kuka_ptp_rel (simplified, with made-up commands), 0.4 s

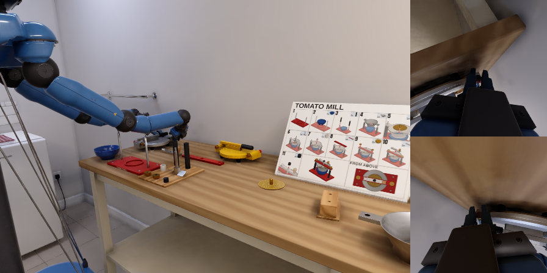R joints 2 47 45 46 -76 77, 753 -89 34, 29 68 -67, -94 5 -35, 15. L joints 1 46 42 52 -69 61, 762 58 34, 35 -74 -58, 83 -5 56, 15. Torso joints 629. Base. Camera -242 -1344 403, 68 70 -22, 71 -71 -5

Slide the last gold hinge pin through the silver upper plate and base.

R: PTP_REL {A1 -1.82, A2 0.18, A3 -0.26, A4 -0.40, A5 1.53, A6 1.36}
R: GRIP(29.6)
L: PTP_REL {A1 -0.01, A2 -0.02, A3 0.05, A4 -0.01, A5 -0.01, A6 0.03}
L: GRIP(0.0)
